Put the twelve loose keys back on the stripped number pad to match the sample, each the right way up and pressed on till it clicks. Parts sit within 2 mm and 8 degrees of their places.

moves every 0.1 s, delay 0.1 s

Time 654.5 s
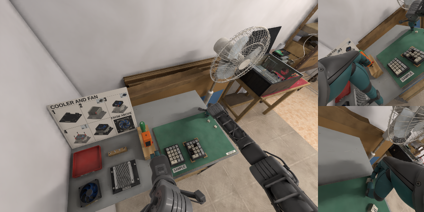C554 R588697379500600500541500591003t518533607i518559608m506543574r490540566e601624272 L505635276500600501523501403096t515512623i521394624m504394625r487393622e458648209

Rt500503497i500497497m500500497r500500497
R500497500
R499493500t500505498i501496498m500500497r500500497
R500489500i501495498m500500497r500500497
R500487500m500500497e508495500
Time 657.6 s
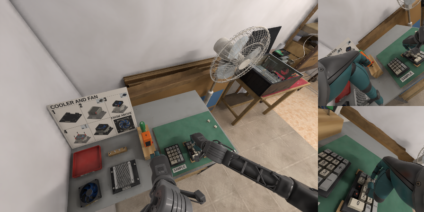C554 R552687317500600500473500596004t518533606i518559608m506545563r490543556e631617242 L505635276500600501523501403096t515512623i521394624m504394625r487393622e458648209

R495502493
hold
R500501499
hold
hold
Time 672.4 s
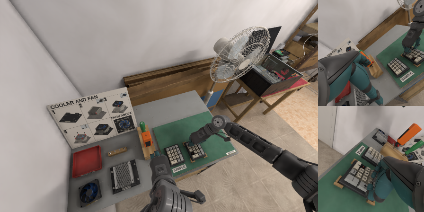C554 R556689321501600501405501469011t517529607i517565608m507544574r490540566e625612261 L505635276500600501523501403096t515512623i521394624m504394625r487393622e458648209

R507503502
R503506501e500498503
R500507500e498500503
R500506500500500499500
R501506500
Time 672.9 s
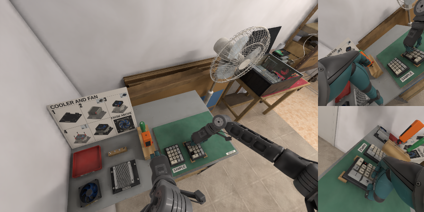C554 R559690322505600501405505469010t517529607i518564607m507544574r490540566e625611262 L505635276500600501523501403096t515512623i521394624m504394625r487393622e458648209

hold
hold
R502500500
R503495501i499502503
R507491505501505500500
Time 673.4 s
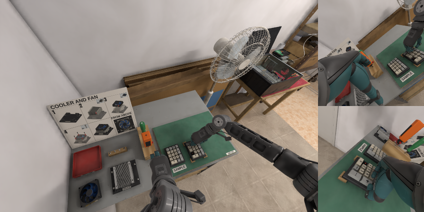C554 R559690322505600501405505469011t517529607i518565607m507544574r490540566e625611262 L505635276500600501523501403096t515512623i521394624m504394625r487393622e458648209

R514488512500512500500
R528492522500523501500i500499499
R540497533500533502500
R550500539500541502500
R553499543501544502500
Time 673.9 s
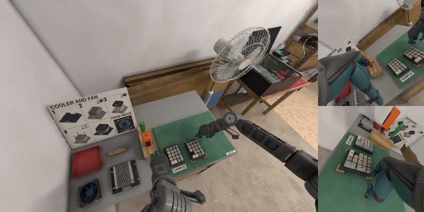C554 R572687333504600499400504507011t517529606i517565608m507544574r490540566e629607259 L505635276500600501523501403096t515512623i521394624m504394625r487393622e458648209

R553500543502544502500
R550501540502542502500
R538505531502532502500
R525509521502521501500e498501503
R511510510501511500500
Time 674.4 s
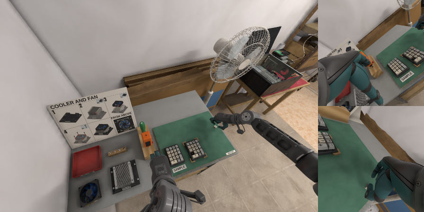C554 R596688352500600499427500568011t517529606i517565608m507544574r490540566e632605257 L505635276500600501523501403096t515512623i521394624m504394625r487393622e458648209

R504508504
hold
R500502500
hold
hold
R499503500
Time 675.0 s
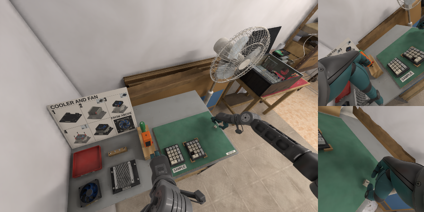C554 R598691354500600500432500573011t517529606i517565608m507544574r490540566e631606258 L505635276500600501523501403096t515512623i521394624m504394625r487393622e458648209

R498506500
R497509500
R497511500
R498510500
R500508500
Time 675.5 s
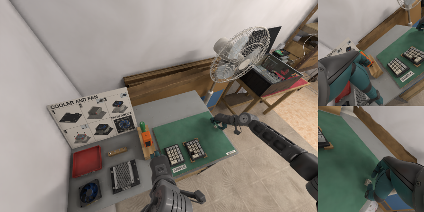C554 R597694354500600500431500573011t517529606i517565608m507544574r490540566e630608258 L505635276500600501523501403096t515512623i521394624m504394625r487393622e458648209

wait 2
R500500500
hold
Rt500505500i500495500
hold
Ri500495500
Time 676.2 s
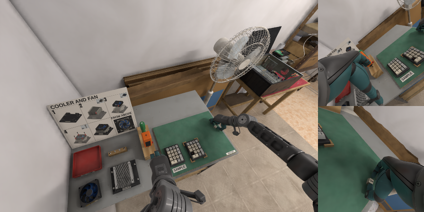C554 R597696354500600500431500573009t517530607i518564608m507544574r490540566e629609258 L505635276500600501523501403096t515512623i521394624m504394625r487393622e458648209

Rt500502500i501495500
Ri501495500
Rt500498499i500498499
Rt500502497i500497497m500500498r500500498
Rt501503497m500500497r500500497
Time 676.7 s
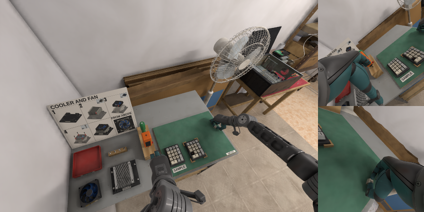C554 R597696354500600500431500573004t517532607i518558609m507544574r490540566e629609258 L505635276500600501523501403096t515512623i521394624m504394625r487393622e458648209

Rt501505498i501496498m500500497
Rm500500497r500500497
Ri501494498m500500497r500500497
R500497500m500500497
R500493500m500500497r500500497
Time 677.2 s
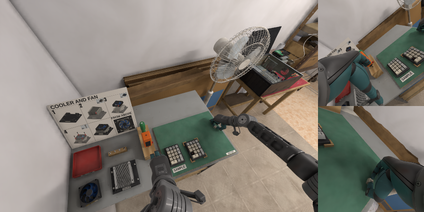C554 R597696354500600500431500573003t518533606i518559608m507544570r490540561e629609258 L505635276500600501523501403096t515512623i521394624m504394625r487393622e458648209

R500489500
R500487500m500500497r500501497
R500488500
R500491500m500500497
R500495500r500501499
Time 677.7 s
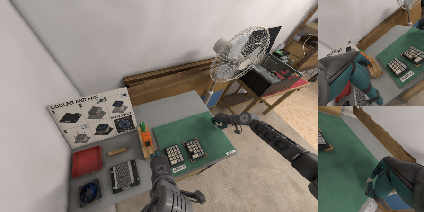C554 R597691354500600500431500573003t518533606i518559608m507544565r490541557e631606258 L505635276500600501523501403096t515512623i521394624m504394625r487393622e458648209

hold
Rt499504498m500501499r500501499
hold
hold
R499498498500499500500
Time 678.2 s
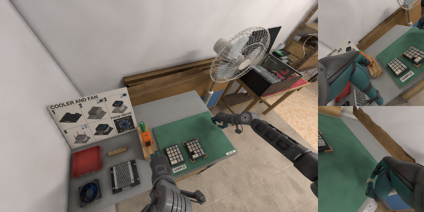C554 R597690354500600500431500573004t518533607i518559608m507545563r490542556e632606258 L505635276500600501523501403096t515512623i521394624m504394625r487393622e458648209

R496496496500497500500
R490494491500493500500
R483494484500489500500
R475494476500483500500
R469496470500478500500
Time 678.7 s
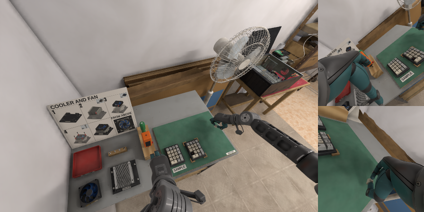C554 R593688350500600500425500566004t517533607i518559608m507545563r490542556e633604256 L505635276500600501523501403096t515512623i521394624m504394625r487393622e458648209

R464498466499475500500
R462500464499474500500
R461500464499474500500
R461500464499474500500e498502502
R461501464500474500500e496504504
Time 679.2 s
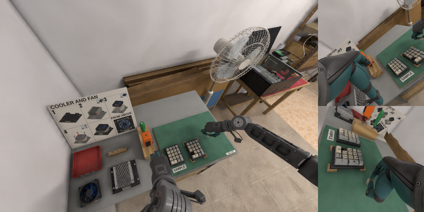C554 R575686333501600500404501528004t517533607i518559608m507545563r490542556e634604254 L505635276500600501523501403096t515512623i521394624m504394625r487393622e458648209

R462501465500474500500e494507505
R463501465499475500500
R466500468499476500500
R472500474499480500500
R479502480499485500500
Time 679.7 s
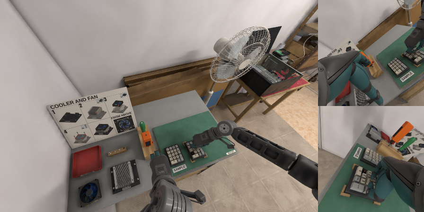C554 R556686314501600501401501483004t517533607i518559608m507545563r490542556e631607256 L505635276500600501523501403096t515512623i521394624m504394625r487393622e458648209

R487503488500491500500
R493503493500495500500
hold
hold
hold
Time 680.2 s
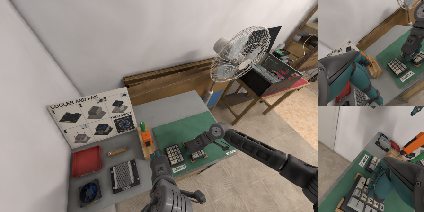C554 R549687308501600500405501467004t517533607i518559608m507545563r490542556e629610258 L505635276500600501523501403096t515512623i521394624m504394625r487393622e458648209

R500501501500501501500
R500503500
R500504500500502500500
R500505500
R500505500
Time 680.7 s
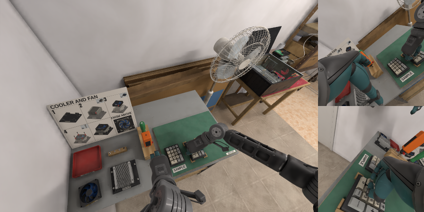C554 R549688308500600500405500469004t517533607i518559608m507545563r490542556e629611257 L505635276500600501523501403096t515512623i521394624m504394625r487393622e458648209

R500504500
hold
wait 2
Rt500502499i500497498
Rt500501500i500499500
Rt500498500i500502500
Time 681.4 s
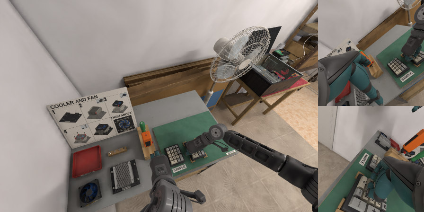C554 R549690308500600500405500469004t517533607i518559608m507545563r490542556e628611257 L505635276500600501523501403096t515512623i521394624m504394625r487393622e458648209

Rt500495501i499505500
Rt500495500
Rt500498500i499504500m500499505r500499504
Rm500500506r500498506
Ri500501499m500500506r500497507
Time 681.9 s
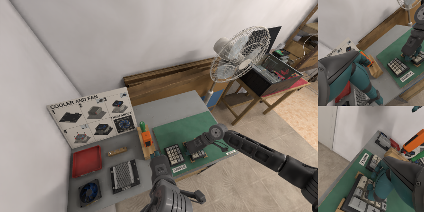C554 R549690308500600500405500470011t517528607i518564609m507545564r490542557e628611257 L505635276500600501523501403096t515512623i521394624m504394625r487393622e458648209

Rm499500506r500499506
hold
Rm500499504
R500498500m500500502r500500501
R502496501500500499500m500500501r500500501
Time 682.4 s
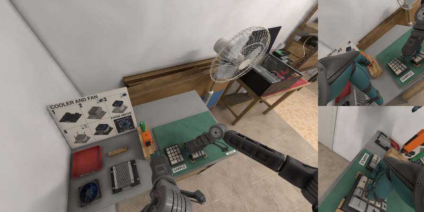C554 R549690308500600500405500470010t517529607i518565608m506544573r490540565e628611257 L505635276500600501523501403096t515512623i521394624m504394625r487393622e458648209

R507497502500500498500
R510499503501500497500
R510500503501501496500
R506502502501500497500
R502506501
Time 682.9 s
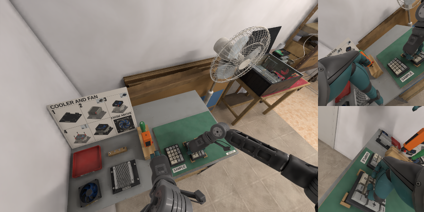C554 R553689309504600501405504470010t517529607i518565608m506544574r490540566e629609257 L505635276500600501523501403096t515512623i521394624m504394625r487393622e458648209

R500507500
R500506500
R501505500
Ri499501502
Ri499501503
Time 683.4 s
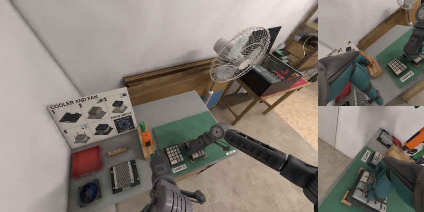C554 R553690310505600502405505469010t517529607i518564606m506544574r490540566e629610258 L505635276500600501523501403096t515512623i521394624m504394625r487393622e458648209

Ri499502503
Ri499502504
R502502500t499490501i498514503
R502497500i497516503
R501489500500501500500i497517502
R499479502500501501500t500497499i498511501
R500470510500500502500i500500499
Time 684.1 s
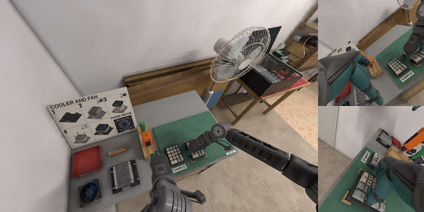C554 R553687310504600501405505470027t516520608i515580609m506544574r490540566e630609257 L505635276500600501523501403096t515512623i521394624m504394625r487393622e458648209

R500466521499500502500t500500499i501494499
R498466529499500502500
R497468534499500502500
R498473531
R499480525500500501500
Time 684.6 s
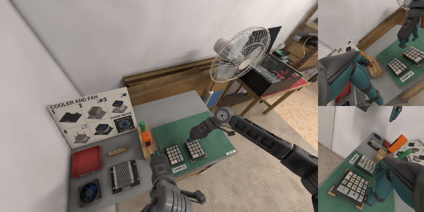C554 R553670323501600500405501470025t516519607i516575608m506544574r490540566e628606262 L505635276500600501523501403096t515512623i521394624m504394625r487393622e458648209

R500488515e494497510
hold
hold
R500501500
hold
